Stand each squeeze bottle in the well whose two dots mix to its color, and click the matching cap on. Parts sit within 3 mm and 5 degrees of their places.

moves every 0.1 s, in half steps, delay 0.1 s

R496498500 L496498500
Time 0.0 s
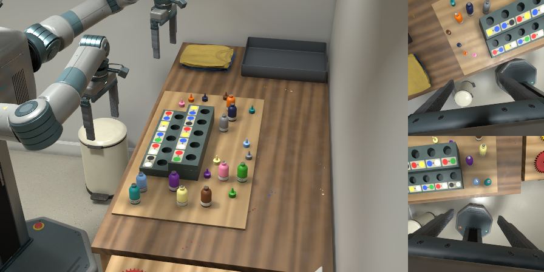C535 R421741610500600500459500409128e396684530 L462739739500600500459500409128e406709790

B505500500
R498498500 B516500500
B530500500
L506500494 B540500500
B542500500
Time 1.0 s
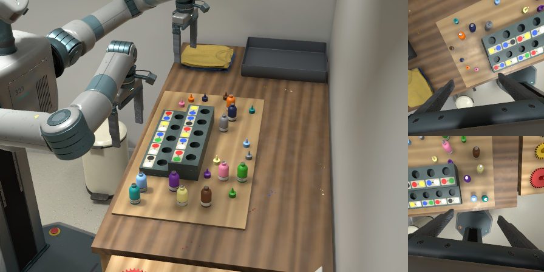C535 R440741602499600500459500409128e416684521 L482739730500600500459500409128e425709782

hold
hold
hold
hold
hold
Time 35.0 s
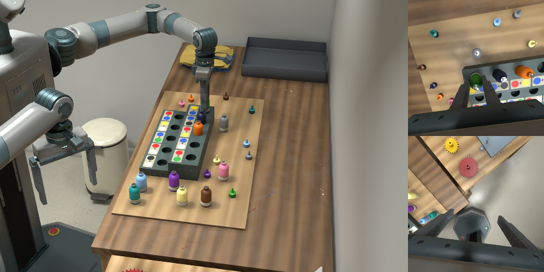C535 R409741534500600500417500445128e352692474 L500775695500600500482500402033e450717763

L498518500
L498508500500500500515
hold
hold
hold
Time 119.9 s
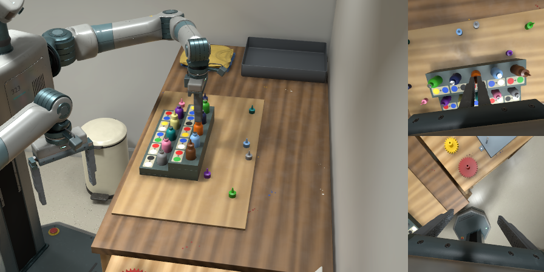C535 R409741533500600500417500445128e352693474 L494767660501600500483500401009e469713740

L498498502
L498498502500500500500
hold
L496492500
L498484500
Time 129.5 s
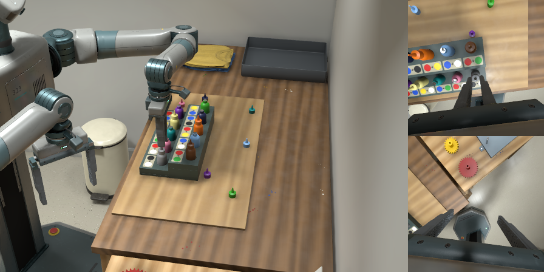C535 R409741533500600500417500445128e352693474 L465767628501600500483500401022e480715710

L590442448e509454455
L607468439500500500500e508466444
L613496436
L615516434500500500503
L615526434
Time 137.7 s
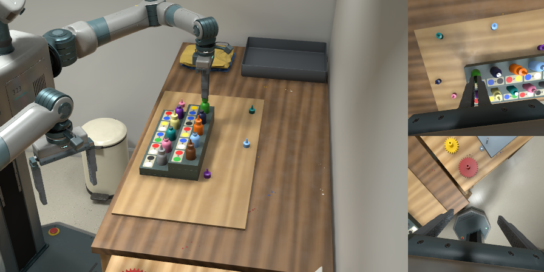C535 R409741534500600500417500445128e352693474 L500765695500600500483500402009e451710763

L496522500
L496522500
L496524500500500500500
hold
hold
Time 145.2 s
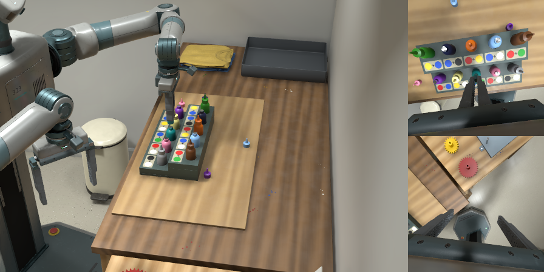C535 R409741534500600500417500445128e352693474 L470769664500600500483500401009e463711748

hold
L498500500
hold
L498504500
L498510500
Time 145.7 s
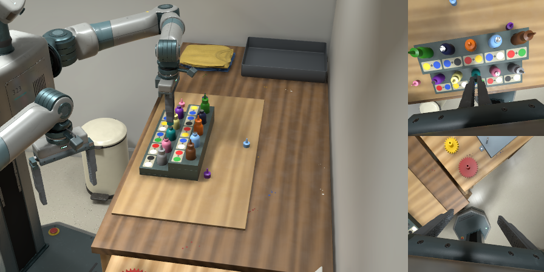C535 R409741533500600500417500445128e352693474 L470770664500600500483500401009e463711748

L498520500
L498526500
L500530500
L498528500
L498524502
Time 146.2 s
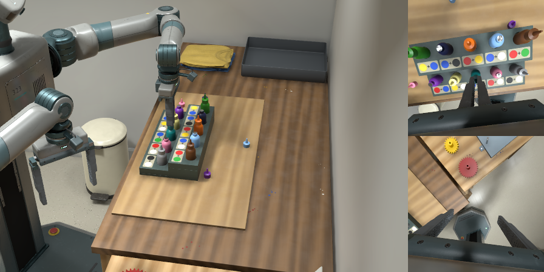C535 R409741533500600500417500445128e352693474 L470774664500600500483500401009e463713748

L498520502
L498522502
hold
hold
hold
L498510502
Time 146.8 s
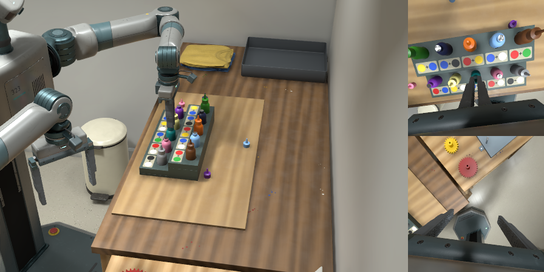C535 R409741533500600500417500445128e352693474 L470776664501600500483500401009e463714748

L498500502500500502514
L498498502
hold
hold
L496492500
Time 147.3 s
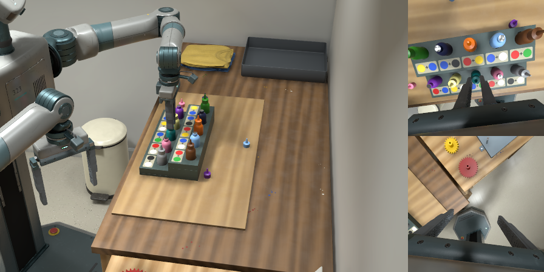C535 R409741533500600500417500445128e352693474 L470776664500600500483500401023e463714748

L498484500
L500472504
L507452521
L515436543
L527440576
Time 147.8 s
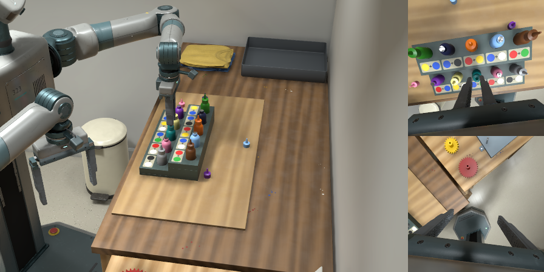C535 R409741533500600500417500445128e352693474 L470771665500600500483500401023e463713749

L539458603
L545486624
L549508630500500500504
L549524632
L549532630
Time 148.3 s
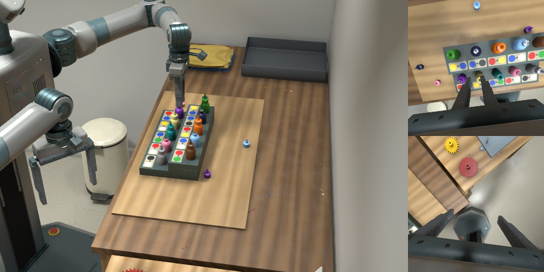C535 R409741534500600500417500445128e352693474 L480766689499600499483499401027e446711767

L549540630502500498500
L549542630
L549546628
L549546628
L547546626
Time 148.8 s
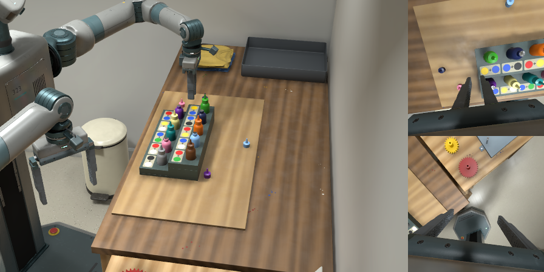C535 R409741534500600500417500445128e352693474 L489774713499600499483499401027e434711776

L547544626
L544542619
L540538609
L530530586
L522520560
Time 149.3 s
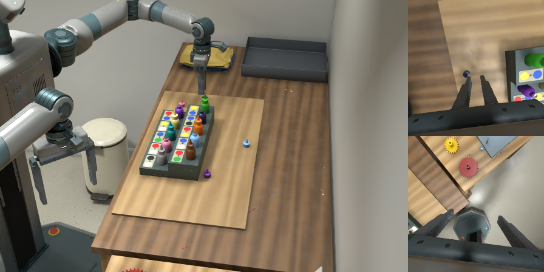C535 R409741534500600500417500445128e352693474 L498783737499600499483499401027e426711781

L512510531
hold
L500498504
hold
hold
hold
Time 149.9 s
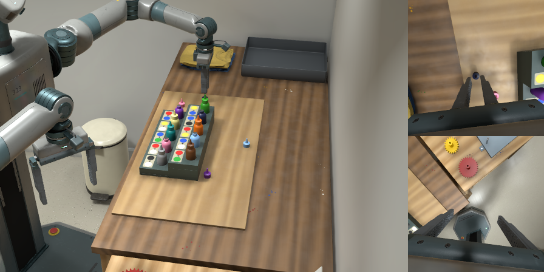C535 R409741534500600500417500445128e352693474 L501786743500600500483500401027e425711782

L498504498
L498512498
L498528498
L498538500
L498538500
L498530500
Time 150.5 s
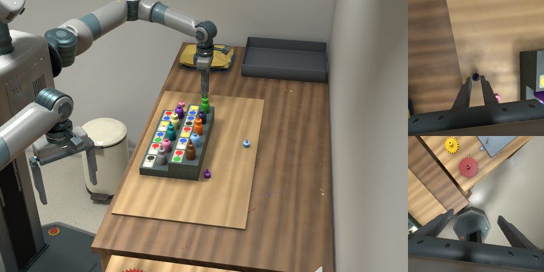C535 R409741534500600500417500445128e352693474 L501790743500600500483500401027e426711781

L498516498
hold
hold
L498498500500500500481
hold
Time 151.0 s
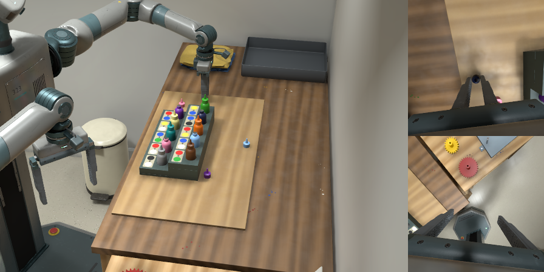C535 R409741534500600500417500445128e352693474 L501793742500600500483500401027e426712781

hold
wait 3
L498486498
L498472496
L497444490
L495420480
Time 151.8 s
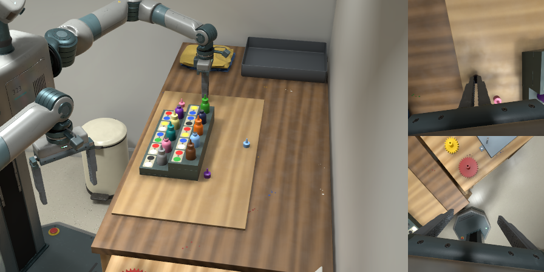C535 R409741534500600500417500445128e352693474 L501791742500600500483500401009e426712781

L495398460
L494390439
L494394419
Re502504500 L493402405e550492470
L492414393
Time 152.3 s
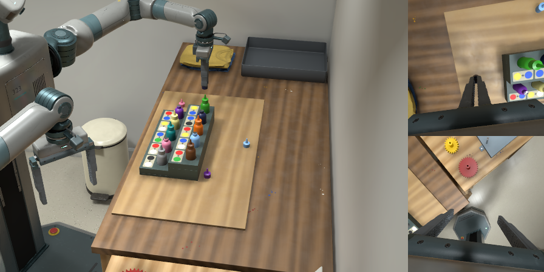C535 R409741534500600500417500445128e352693474 L500772732500600500483500401009e428711780

L490424383
L491432375
L489442373
L491448371
L489456369
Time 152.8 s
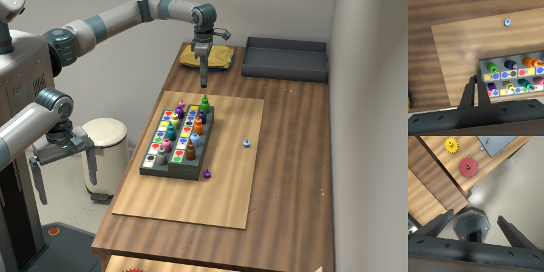C535 R409741534500600500417500445128e352693474 L499758708500600500483500401009e441709771

L490468367e580488424
L489482369e576490421
L490508385e563498430
L491532407e548506443
Re500494502 L494544441
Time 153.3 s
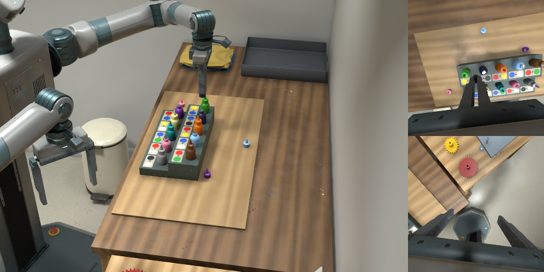C535 R409741533500600500417500445128e352693474 L498754683500600500483500401009e457707756

L496540470
L497526490
hold
hold
hold
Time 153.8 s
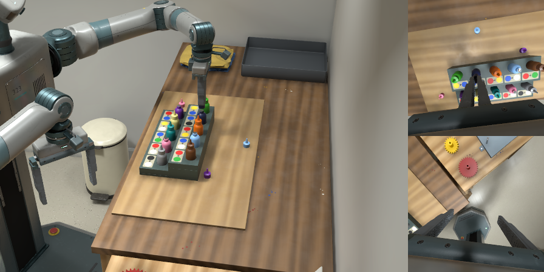C535 R409741534500600500417500445128e352692474 L497761678500600500483500401009e460709752

hold
L498506500
L498516500
L498526500
L498528500
L498528500
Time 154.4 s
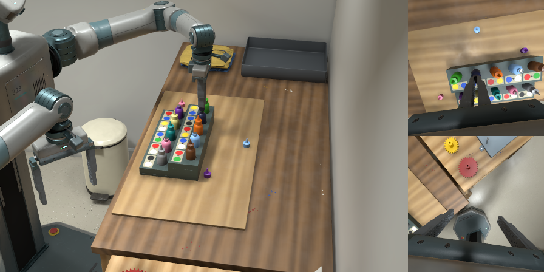C535 R409741534500600500417500445128e352692474 L497764677500600500483500401009e460710753

L498524500
L498522500
L498522500
hold
L498522500
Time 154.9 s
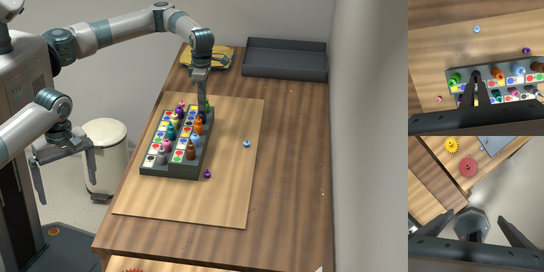C535 R408741533500600500417500445128e352692474 L497767677501600500483500401009e460711753

hold
hold
L498510502
L498500502500500500514
L498498502
hold
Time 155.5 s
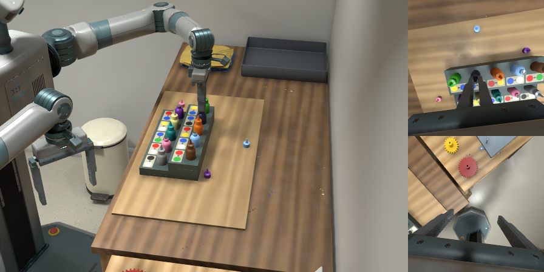C535 R409741533500600500417500445128e352693474 L497767677500600500483500401023e460711753

hold
L496496502
L498486500
L502472498
L517456491
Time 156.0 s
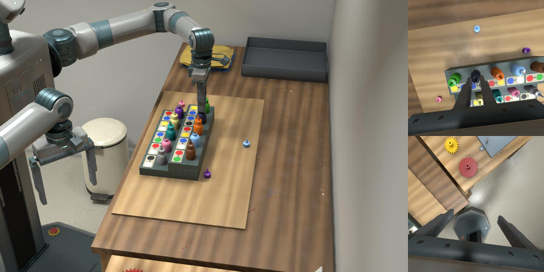C535 R409741534500600500417500445128e352692474 L497766677500600500483500401023e460711753

L535448484
L562472476
L587506468500500500505
L601544463
L607570462
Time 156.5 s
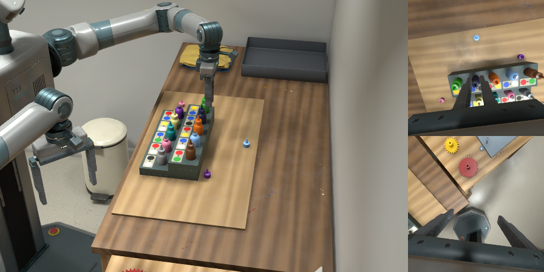C535 R409741534500600500417500445128e352692474 L506760674500600500483500401028e464709747

L607584464e544528423
L605590463500502498500
L599588465
L591582468
L572564475
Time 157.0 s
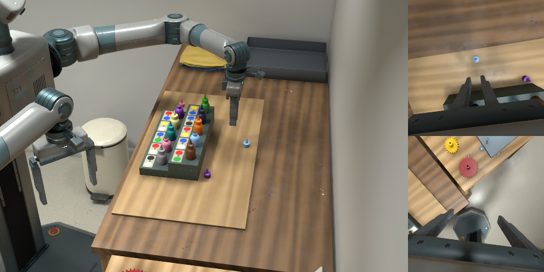C535 R409741534500600500417500445128e352692474 L527776666499600500482499402028e473715732

L549546483
L527524492
L510512497
hold
hold
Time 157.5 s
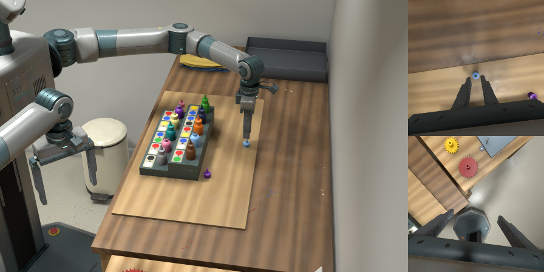C535 R409741533500600500417500445128e352692474 L538785663500600500482500402028e476719723

hold
hold
L498504500
L498512500
L498528500
L498538500
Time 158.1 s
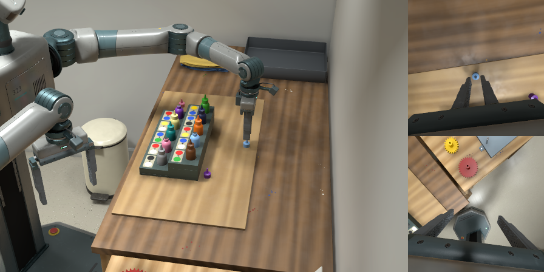C535 R409741533500600500417500445128e352692474 L538787663500600500482500402028e476720723

L498538502
L498530502
L498516500
L498506500
hold
